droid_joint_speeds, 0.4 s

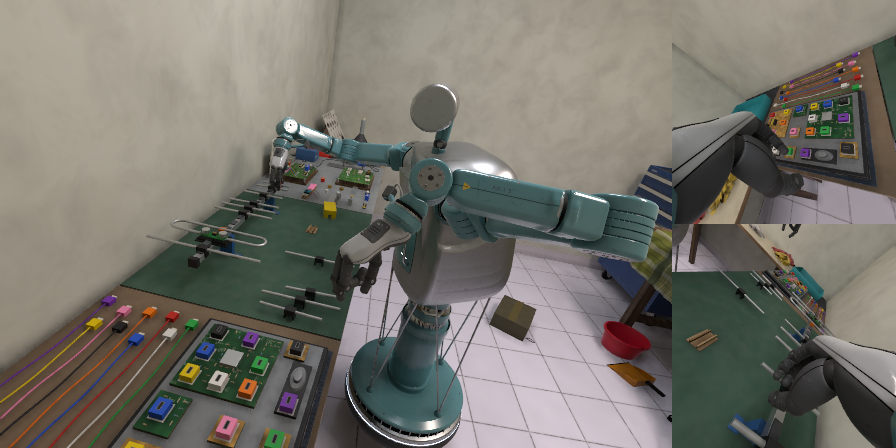R joints 82 49 -50 77 100 -86 -52, 582 -281 911, 1 0 -100, 24 97 0, 16, tips 15 32 124, 24 62 125, 7 63 125. L joints 61 120 -33 131 86 -68 58, 385 471 1017, 0 0 -100, -86 -50 0, 21, tips 15 -22 124, 15 -72 125, 7 -43 74. Torso joints 192. Base. Camera 490 955 1376, -11 -89 -44, -99 5 14

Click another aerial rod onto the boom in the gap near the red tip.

[-0.06, -0.20, -0.08, 0.62, -0.23, 0.20, 0.71, 0.83, 0.000, 0.000, 0.000, 0.000, 0.000, 0.000, 0.000, 0.000, 0.000, 0.00, 0.00, 0.00, 0.00, 0.00, 0.00, 0.00, 0.79, 0.000, 0.000, 0.000, 0.000, 0.000, 0.000, 0.000, 0.000, 0.000, 0.000, 0.000, 0.000, 0.000]
